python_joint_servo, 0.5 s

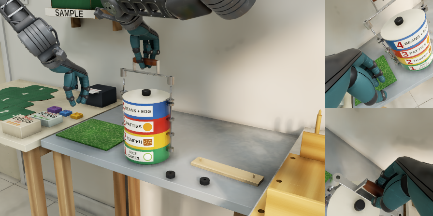R joints -38 19 -73 119 -68 -83 75, 61 4 1068, 2 -8 -100, 100 -4 2, 7, tips 15 35 124, 23 57 125, 6 56 125, -10 41 64. L joints -37 43 -85 105 -74 -77 116, -100 140 972, 0 0 -100, -100 0 0, 16, tips 15 -31 124, 24 -62 125, 6 -62 125, -10 -40 66. Torso joints 675. Base. Camera -814 -603 1294, 80 50 -33, 53 -85 0
right.servo_j([-0.655, 0.338, -1.266, 2.082, -1.189, -1.449, 1.303])
right.gripper.move(0.007)
right.move_thumb(0.015, 0.035, 0.124)
right.move_index(0.023, 0.057, 0.125)
right.move_middle(0.006, 0.056, 0.125)
right.move_ring(-0.010, 0.041, 0.064)
left.servo_j([-0.644, 0.754, -1.480, 1.825, -1.297, -1.351, 2.029])
left.gripper.move(0.016)
left.move_thumb(0.015, -0.031, 0.124)
left.move_index(0.024, -0.062, 0.125)
left.move_middle(0.006, -0.062, 0.125)
left.move_ring(-0.010, -0.040, 0.066)
torso.move(0.675)
base.move(0.000, 0.000, 0.000)

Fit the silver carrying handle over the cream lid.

right.servo_j([-0.649, 0.336, -1.256, 2.053, -1.181, -1.434, 1.324])
right.gripper.move(0.005)
right.move_thumb(0.015, 0.036, 0.123)
right.move_index(0.024, 0.056, 0.125)
right.move_ring(-0.010, 0.041, 0.065)
left.move_thumb(0.015, -0.031, 0.125)
left.move_index(0.025, -0.062, 0.125)
